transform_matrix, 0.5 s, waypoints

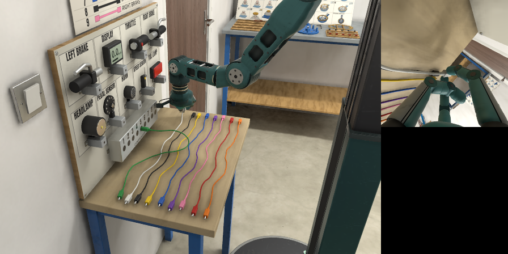R 510 -251 866, 10 -63 -77, 12 -76 64, 22, tips 0 30 106, 12 7 151, -13 7 151. Base. Camera 116 970 1511, 25 -83 -50, -96 -29 0
matrix: 0.988 0.117 0.100 0.510 0.154 -0.759 -0.633 -0.251 0.002 0.641 -0.768 0.866; gripper: 0.022; thumb: 0.000 0.030 0.106; index: 0.012 0.007 0.151; middle: -0.013 0.007 0.151
base: 0.000 0.000 0.000

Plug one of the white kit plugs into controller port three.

matrix: 0.856 0.370 0.361 0.508 0.517 -0.644 -0.564 -0.228 0.024 0.669 -0.742 0.954; gripper: 0.007; index: -0.001 -0.001 0.143; middle: 0.000 -0.001 0.143
